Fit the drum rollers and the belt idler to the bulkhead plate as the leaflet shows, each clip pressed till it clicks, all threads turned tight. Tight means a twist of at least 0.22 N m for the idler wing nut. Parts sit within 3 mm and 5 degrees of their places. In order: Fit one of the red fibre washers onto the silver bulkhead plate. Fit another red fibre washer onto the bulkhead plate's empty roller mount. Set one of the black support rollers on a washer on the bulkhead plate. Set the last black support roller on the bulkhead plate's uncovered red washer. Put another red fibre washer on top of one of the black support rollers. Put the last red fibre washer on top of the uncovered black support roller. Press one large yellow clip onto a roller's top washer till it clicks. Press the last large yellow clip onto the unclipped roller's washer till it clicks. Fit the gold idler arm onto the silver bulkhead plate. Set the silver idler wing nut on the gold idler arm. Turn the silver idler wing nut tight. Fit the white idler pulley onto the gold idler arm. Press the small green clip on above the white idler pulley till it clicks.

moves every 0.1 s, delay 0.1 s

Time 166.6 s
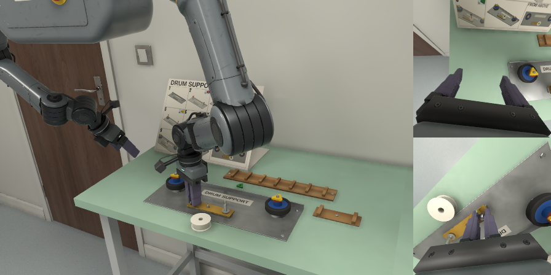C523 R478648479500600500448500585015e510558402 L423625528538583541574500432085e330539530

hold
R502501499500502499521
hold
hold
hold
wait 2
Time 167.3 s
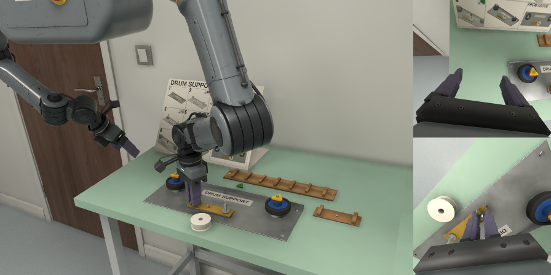C523 R478648479500600500449500586015e509558402 L423625528538583541574500432085e330539530

hold
hold
hold
hold
hold
hold
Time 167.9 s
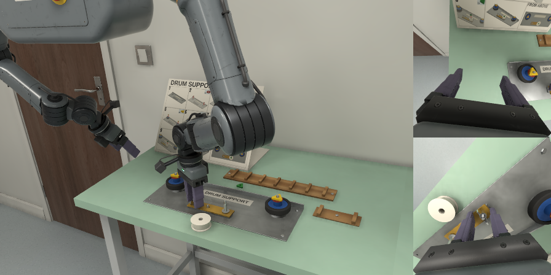C523 R479648478501600500450500587036e510558402 L423625528538583541574500432085e330539530

R501489502 L505501484500502500493
R505478506500499500500 L511502467500503500500
R518476515500498500500 L518503456501504499500
R531479525500497500500 L523503455501504499500
R538481530500496500500 L527504456501504500500
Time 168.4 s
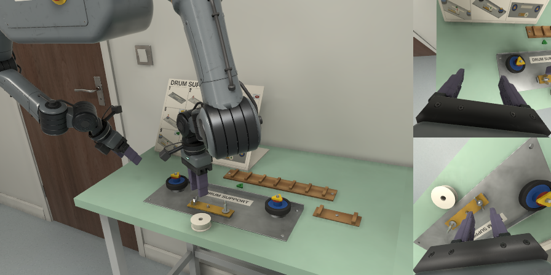C523 R482641482500600500449500586036e504559400 L427625516540583540571500429078e335547525

R540483528499496500500 L530505456501505500500e534529474
R544485525499496499500 L532506457501505499500e535525474
R546486524500496499500 L533507460501505499500
R547487521500496500500 L535507460500505499500
R547489519500496500500 L535507461500505500500
